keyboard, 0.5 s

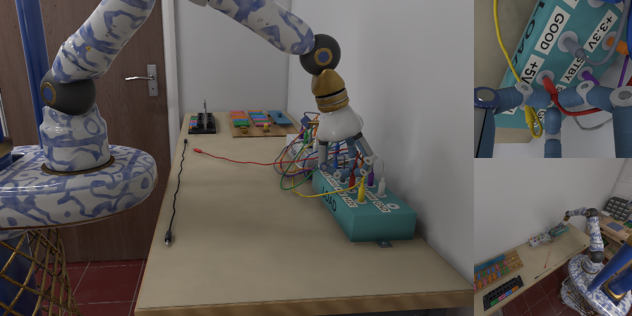R 236 271 724, 34 94 3, 94 -34 8, 12, tips 0 -12 133, 13 7 133, -13 8 133. Base. Camera 1215, 0 31 95, 100 0 0

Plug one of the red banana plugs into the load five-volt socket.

> r1 x6 thumb 0 10 0 middle -1 0 -1
